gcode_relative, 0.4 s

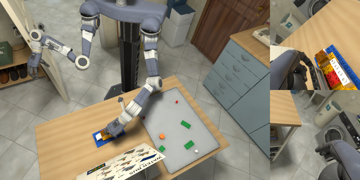R 471 -400 1041, 0 0 -100, 100 0 0, 96, tips 15 -12 123, 21 106 124, 4 106 125, -13 107 122, -28 104 102. L 636 203 946, 1 0 -100, -75 66 0, 38, tips 15 -11 117, 15 -83 118, 7 -45 63, -10 -43 56, -22 -42 51. Base. Camera 912 404 1845, -55 -18 -82, -36 93 4

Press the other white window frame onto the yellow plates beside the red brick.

T2 G91 G1 X-2.0 Y0.2 Z-8.9 A-0.5 B-3.1 C0.5 S22.5
